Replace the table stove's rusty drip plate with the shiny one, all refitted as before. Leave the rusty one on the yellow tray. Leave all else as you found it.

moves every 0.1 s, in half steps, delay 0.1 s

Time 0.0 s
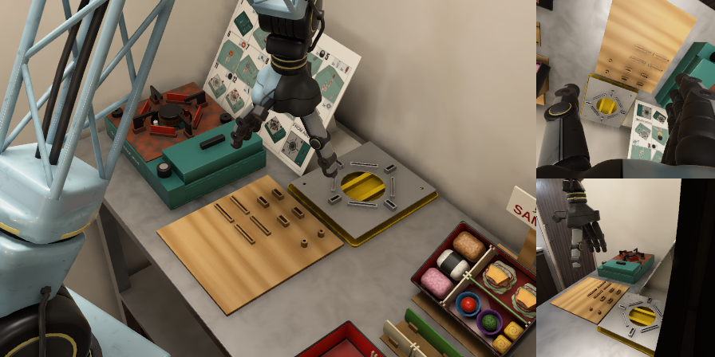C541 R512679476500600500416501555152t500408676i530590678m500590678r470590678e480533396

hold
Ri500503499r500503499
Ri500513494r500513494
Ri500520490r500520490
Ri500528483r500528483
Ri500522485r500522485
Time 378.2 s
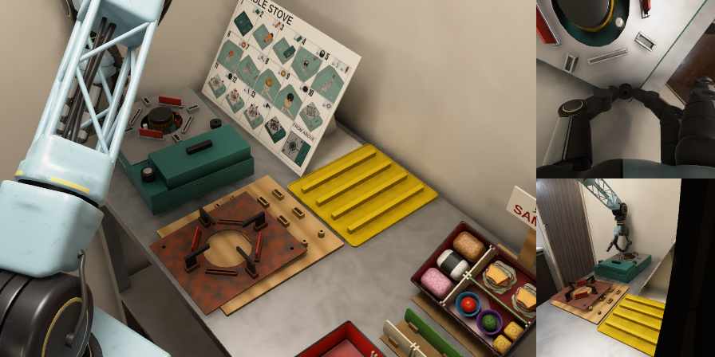C541 R410713552500600500443500418020t500477675i530613667m500521677r470615665e457585464

R502500498500546498500i500497502r500492505
R502502500500516500500i500495503r500492505
R502502498i500494503r500492505
Ri500496502r500492504
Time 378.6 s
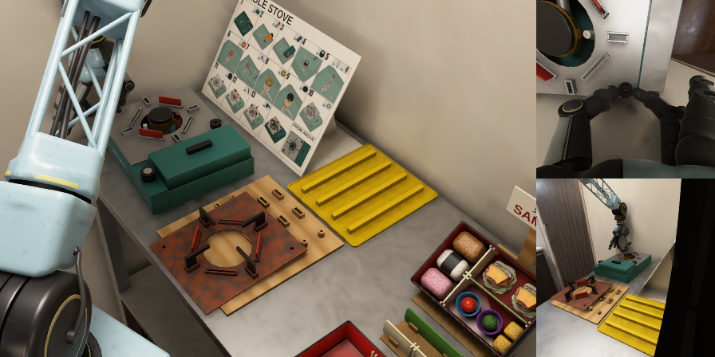C541 R409712552501600500416501445021t500477675i530608670m500521677r470605671e452582463

R500500500500500500500i500496502r500495502
Ri500494503r500497501
Rr500497501
hold
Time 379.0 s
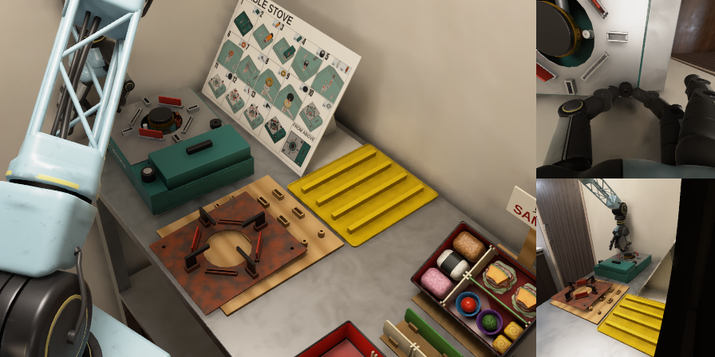C541 R409712552500600500416500446020t500477675i530602673m500521677r470597675e452582463

Rt500508497i500498501m500488496
R502502498500504500500t500503499i500501500m500496499r500501500
R502504498t500499500i500502499m500501500
R502504498498470500500
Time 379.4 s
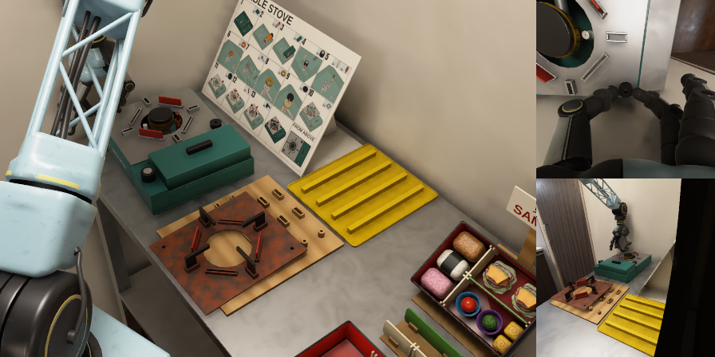C541 R409712552500600500415500447022t500477675i530599675m500521677r470596676e452582463

R502502498498430500500t500499500
R502502498500410500500t500499500m500501500
R500502498500408500500t500498500
R500500500500418500500t500501501i500525483m500501501r500528481
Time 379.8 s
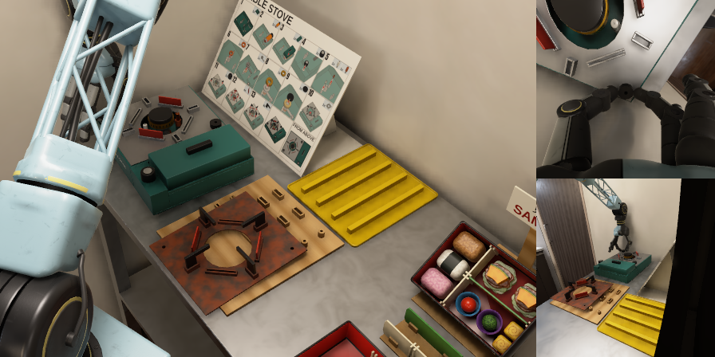C541 R410713551501600499453500412025t500475675i530600674m500523677r470597676e457585464

R500500502500448502500t500502499i500524484m500496499r500527482
R500500498500488502500t500507498i500513491m500489497r500516490
R500500498500538500500t500510497i500497502m500483494r500494504
R500498500500576498500i500492506r500492506
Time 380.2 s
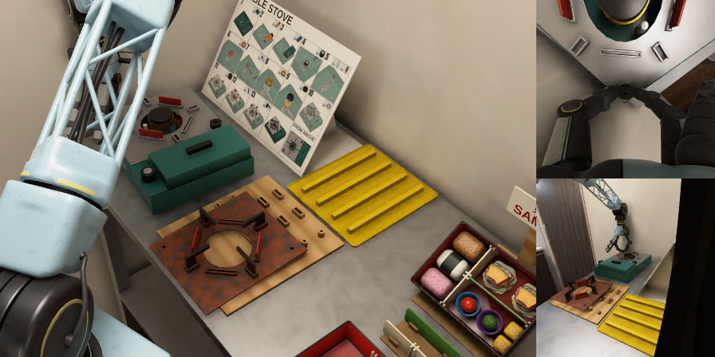C541 R410713551501600499470499405022t500476675i530616664m500522677r470618662e460587464

R498498500500590498500t500511497i500495504m500484495r500492506
R500498500500592500500i500498501m500485495r500492505
R500500500500578500500t500506498i500501499m500491497r500496502
R500502500500546500500t500501500i500502499m500499500r500503498
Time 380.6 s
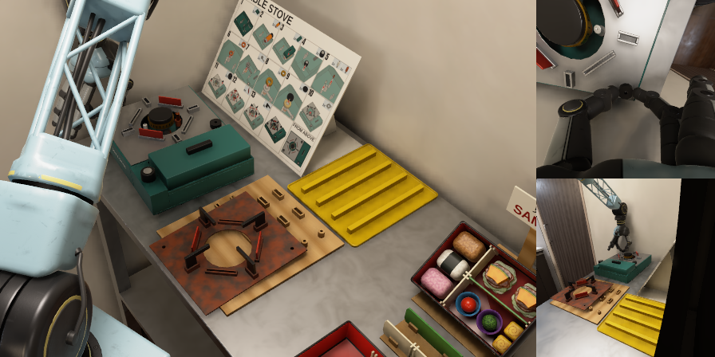C541 R410713551501600499422500437021t500477675i530609669m500522678r470609669e454583464

R497502504502502500500t500499500i500499501m500500499
R500502502500452500500t500499500
R500502500500420500500t500499500i500501500m500499500
R500502500500410502500t500499500m500500499
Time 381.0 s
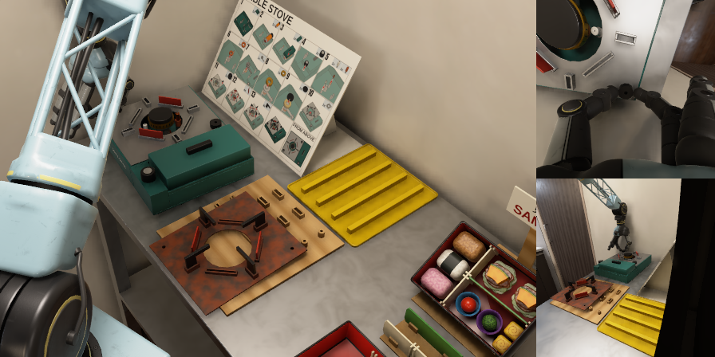C541 R410713552501600500436500423025t500475675i530610669m500523677r470614666e455584464

R500500500500408502500i500505497m500502501r500507495
R502500500500428500500t500502500i500514488m500498500r500510492
R500500500500462500500t500506498i500511491m500491497r500504496
R498500498500510500500t500511497i500500499m500483495r500497502
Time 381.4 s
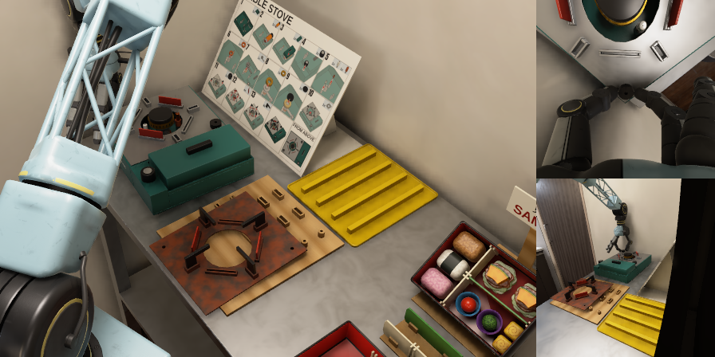C541 R410713552501600499482499402024t500476675i530620661m500523678r470621660e460588465

R500500500500556500500t500511496i500492506m500483494r500492506e486490498
R498498500500584500500r500492506
R500500500500592498500t500511497i500492505r500492506
R500500500500588498500i500492505r500492505
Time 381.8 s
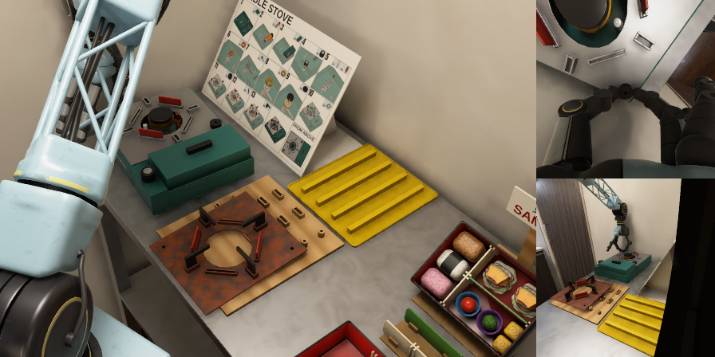C541 R410713552500600499441500419020t500477675i530613666m500521677r470613666e457586464

R502500500500560500500t500510497i500492505r500492505
R502502498500524500500i500492505r500492505
Rt500511496i500492505r500492505
R503504496500500500500i500491504r500493504
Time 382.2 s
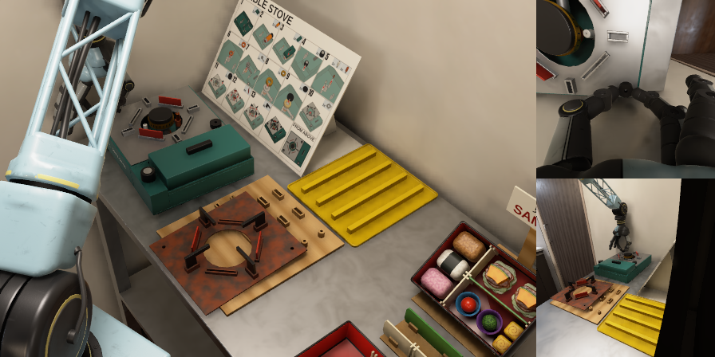C541 R409712552501600500417500445020t500477675i530603672m500521677r470604672e452582464

hold
R500500500500500500500
R500500500
Rt500509497m500489497r500499500
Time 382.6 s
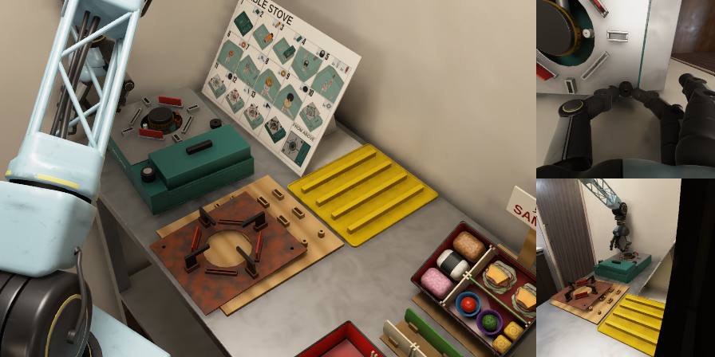C541 R409712552500600500416501445019t500477675i530595676m500520676r470598675e452582463

Rt500505498i500504499m500496499r500501499
R500500500t500504499i500509496m500497500r500506496
Ri500511494r500510495
Ri500510494r500510494
Ri500508496m500495499r500507496
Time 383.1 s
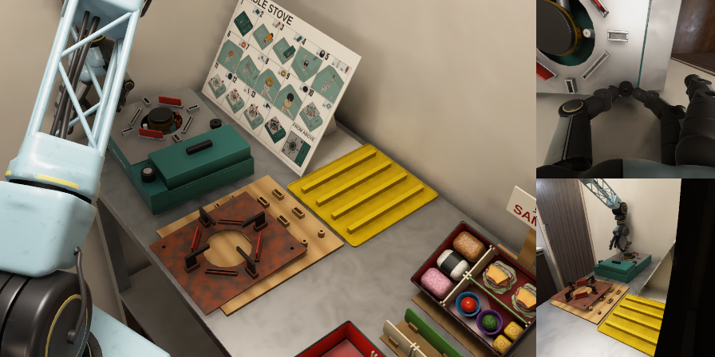C541 R409712552500600500416500445021t500477675i530604671m500521677r470605671e452582464

Ri500505497r500505497
R502502498500502500500t500503499i500500499m500497499r500501499
R503504496500508500500t500501500i500496502m500499500r500497502
R505506497498492500500t500499500m500501500
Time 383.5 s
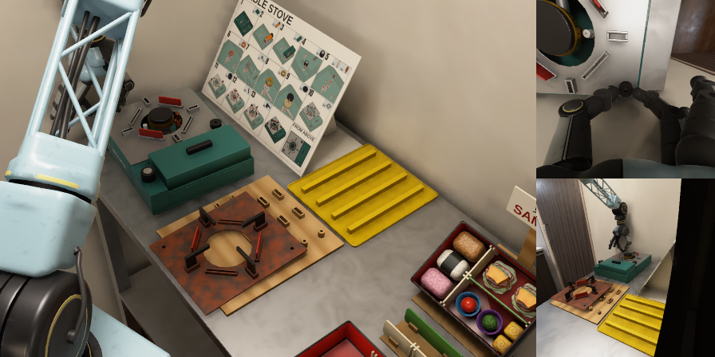C541 R409712552500600500415500447021t500477675i530609669m500521677r470609669e452582463

R503506496498452500500m500501500
R503506496500420500500t500499500m500501500
R502502498500410500500t500499500m500501500
R500500500500410500500i500507496m500501500r500506496
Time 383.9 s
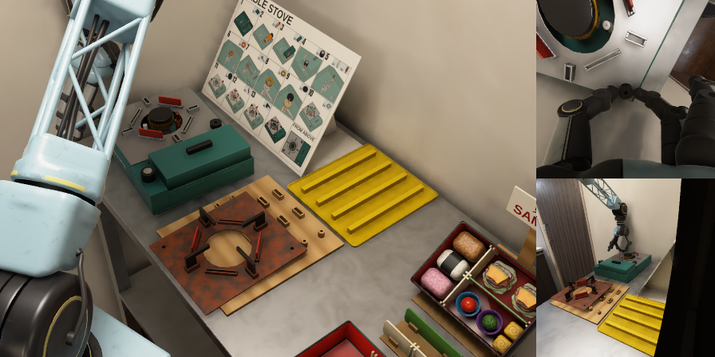C541 R410713551501600500444500417025t500475676i530607670m500523678r470607670e455584464

R500500500500430502500t500504499i500516489m500494499r500516488
R500498500500460502500t500509497i500508495m500487496r500508494
R500498500500508500500t500512496i500497502m500483494r500496502
R500500500500558498500i500493505r500492506
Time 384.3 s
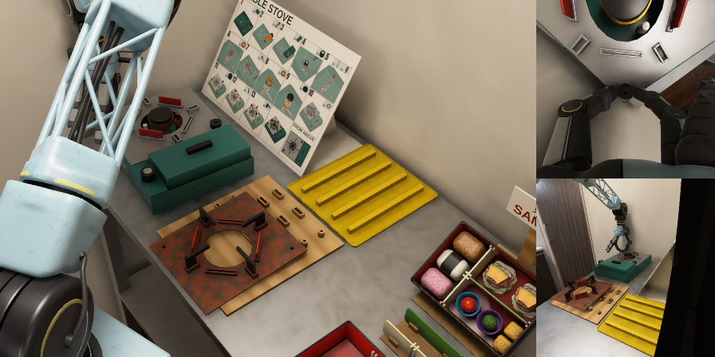C541 R410713552500600499482499402023t500476675i530618663m500522678r470617663e461588465

R498500500500584500500i500492506m500483494r500492505
R500500500500590500500i500492505r500492505
R502500500500590498500t500509497m500487496
R502500500500566498500t500504499i500500499m500494498r500501500
